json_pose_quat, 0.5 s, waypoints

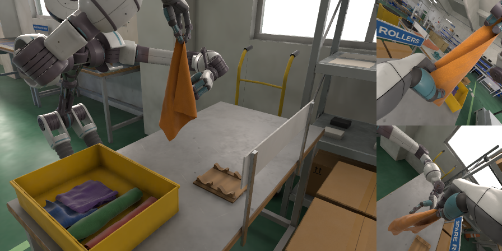R 720 60 1336, 20 2 -98, -12 99 0, 0, tips 17 51 153, 29 61 154, 7 64 154. L 715 72 1126, -46 -81 -37, -87 49 0, 27, tips 21 -34 153, 30 -82 155, 6 -82 155. Base. Camera 1384 -729 1465, -56 71 -42, 78 62 1
{"right": {"position": [0.720, 0.060, 1.336], "rotation": [0.102, -0.061, 0.993, 0.005], "gripper": 0.000, "thumb": [0.017, 0.051, 0.153], "index": [0.029, 0.061, 0.154], "middle": [0.007, 0.064, 0.154]}, "left": {"position": [0.715, 0.072, 1.126], "rotation": [0.485, 0.417, -0.716, 0.281], "gripper": 0.027, "thumb": [0.021, -0.034, 0.153], "index": [0.030, -0.082, 0.155], "middle": [0.006, -0.082, 0.155]}, "base": [0.000, 0.000, 0.000]}

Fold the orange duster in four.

{"right": {"thumb": [0.025, 0.082, 0.140], "index": [0.028, 0.041, 0.145], "middle": [0.007, 0.055, 0.150]}, "left": {"position": [0.723, 0.079, 1.116], "rotation": [0.508, 0.388, -0.719, 0.272]}}
